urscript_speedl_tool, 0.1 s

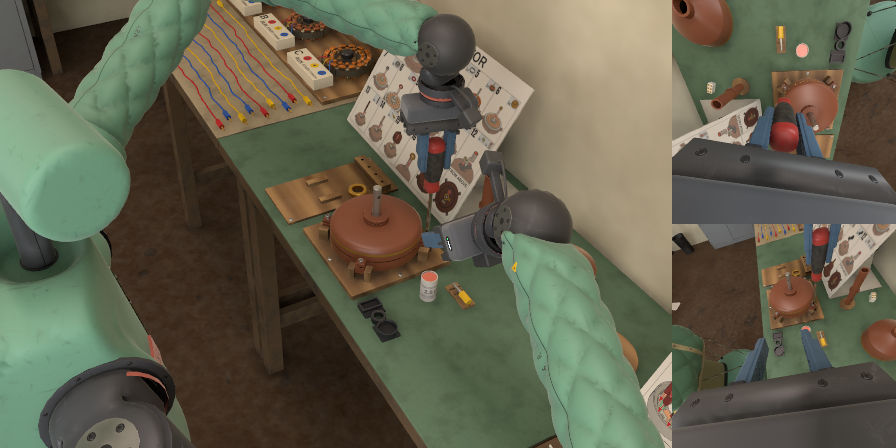R 152 718 824, -34 64 69, 90 0 44, 46. L 156 746 1033, 0 100 0, -98 0 -20, 29. Camera 963, 0 65 76, 100 1 0

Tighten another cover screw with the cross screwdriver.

speedl(in_tool([0.000, 0.000, 0.000, 0.00, 0.00, 0.00]), a=5) # right
rq_move(147) # right
speedl(in_tool([0.003, -0.003, -0.001, 0.03, -0.09, -2.09]), a=5) # left
rq_move(255) # left
